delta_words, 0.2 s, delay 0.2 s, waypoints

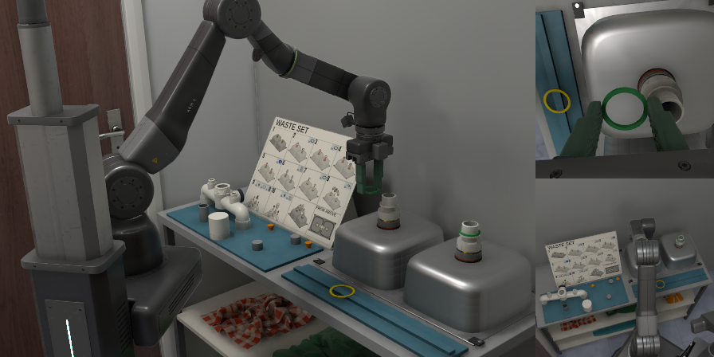R 217 564 1543, -1 100 0, 81 1 59, 43. Base. Camera 781, -2 33 95, 100 5 0

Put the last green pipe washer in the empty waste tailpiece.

R right 48 down 12 away 11 tipaway 0 close 8 B500500500
